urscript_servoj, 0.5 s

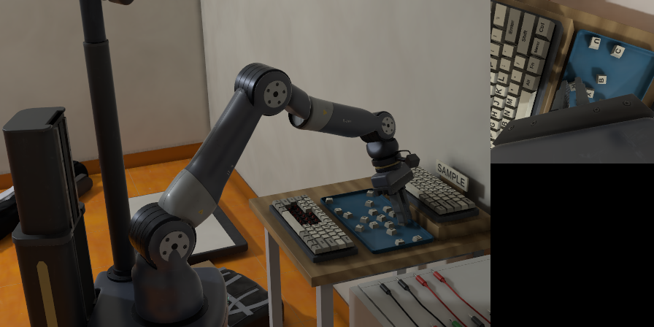R joints -32 49 62 -21 63 77, 597 248 26, 27 -21 -94, -59 -80 0, 14. Torso joints 373. Camera 300 -1347 816, -4 93 -37, 100 2 -6
servoj([-0.5514, 0.8617, 1.0839, -0.3651, 1.0925, 1.3409])
rq_move(222)
set_torso([0.373])

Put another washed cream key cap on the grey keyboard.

servoj([-0.5578, 0.7859, 1.1407, -0.3482, 1.0707, 1.2073])
rq_move(227)
